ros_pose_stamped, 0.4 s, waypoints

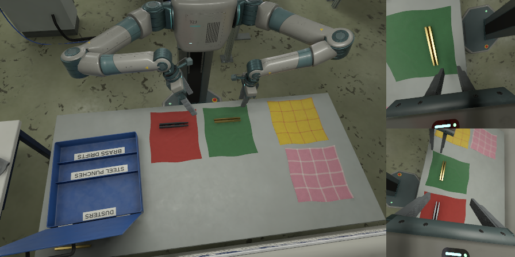R 479 -102 1129, 20 43 -88, 98 0 22, 128. L 400 191 972, 0 0 -100, -100 1 0, 41. Base. Camera 1074 -201 2045, -45 9 -89, 12 99 4
right_pose: {position: {x: 0.4790, y: -0.1019, z: 1.1286}, orientation: {x: -0.666, y: -0.704, z: -0.232, w: 0.080}}
right_gripper: {position: 0.1280}
left_pose: {position: {x: 0.3998, y: 0.1909, z: 0.9721}, orientation: {x: 0.703, y: -0.712, z: 0.001, w: 0.000}}
left_gripper: {position: 0.0405}
base: {forward: 0.0000, left: 0.0000, turn_left: 0.000}

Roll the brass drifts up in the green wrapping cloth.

right_pose: {position: {x: 0.4045, y: -0.1522, z: 1.0912}, orientation: {x: -0.712, y: -0.702, z: 0.000, w: 0.000}}
left_pose: {position: {x: 0.3998, y: 0.1911, z: 0.9723}, orientation: {x: 0.702, y: -0.712, z: 0.001, w: 0.000}}
base: {forward: 0.0000, left: -0.0001, turn_left: 0.000}
